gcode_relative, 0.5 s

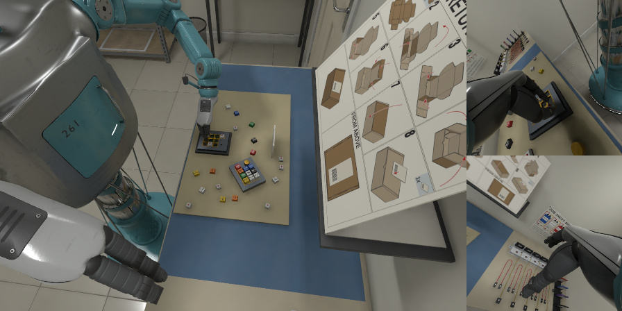R 472 -287 529, 0 0 -100, 100 0 0, 96, tips 15 -12 123, 21 106 124, 4 106 125. L 313 248 46, 0 0 -100, -24 97 0, 7, tips 15 -32 124, 16 -62 126, 7 -45 64. Base. Camera 628 -307 818, -20 52 -83, 95 32 -3

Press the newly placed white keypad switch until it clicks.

T2 G91 G1 X-0.2 Y0.0 Z4.3 A0.0 B0.0 C0.0 S6.8
T2 M100 (thumb) -0.1 -1.2 0.0
T2 M100 (index) -0.6 0.1 -0.4
T2 M100 (middle) -1.0 1.4 9.1
